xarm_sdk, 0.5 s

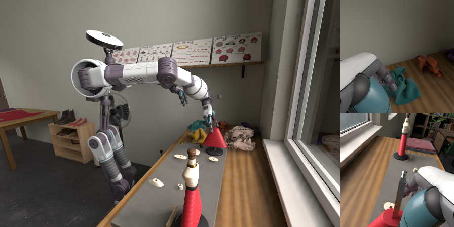R 785 -54 1005, 35 -17 -92, -42 -91 1, 79, tips 22 -10 153, 22 124 154, 9 54 93. L 573 244 1123, 38 -9 -92, -24 -97 0, 43, tips 22 -14 153, 22 -101 155, 9 -54 93. Base. Camera 639 -1113 1378, -14 96 -25, 99 14 -4
right.set_servo_cartesian([784.9, -53.7, 1004.7, 179.5, -22.9, -24.3])
right.set_gripper_position(567)
right.move_thumb(21.6, -10.4, 152.6)
right.move_index(21.6, 124.4, 154.1)
right.move_middle(8.7, 54.5, 92.6)
left.set_servo_cartesian([572.5, 243.9, 1123.1, -179.9, -22.7, -14.1])
left.set_gripper_position(309)
left.move_thumb(21.7, -14.2, 153.2)
left.move_index(21.6, -101.4, 154.6)
left.move_middle(8.5, -54.4, 92.7)
base.move(0.0, 0.0, 0.0)

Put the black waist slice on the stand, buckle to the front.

right.set_servo_cartesian([774.0, -51.4, 1018.6, 179.5, -22.9, -24.3])
right.set_gripper_position(412)
right.move_thumb(21.7, 1.9, 152.8)
right.move_index(21.7, 104.9, 153.6)
right.move_middle(8.4, 54.6, 92.0)
left.set_servo_cartesian([572.4, 243.9, 1122.8, -179.9, -22.7, -14.1])
left.set_gripper_position(306)
left.move_thumb(21.6, -14.3, 153.2)
left.move_index(21.5, -101.1, 154.6)
left.move_middle(8.5, -54.6, 92.3)
base.move(-0.1, 0.0, 0.0)
